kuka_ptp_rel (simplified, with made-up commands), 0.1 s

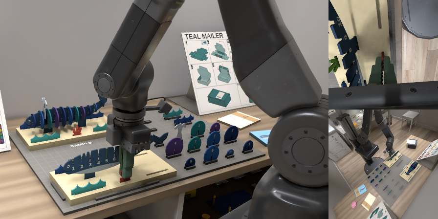R joints -21 41 112 0 27 120, 422 67 49, 0 0 -100, -99 16 0, 2. Torso joints 476. Base. Camera -161 562 487, 65 -67 -35, -69 -72 9

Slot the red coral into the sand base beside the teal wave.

PTP_REL {A1 0.03, A2 0.43, A3 -0.04, A4 0.00, A5 -0.39, A6 -0.03}
GRIP(0.2)
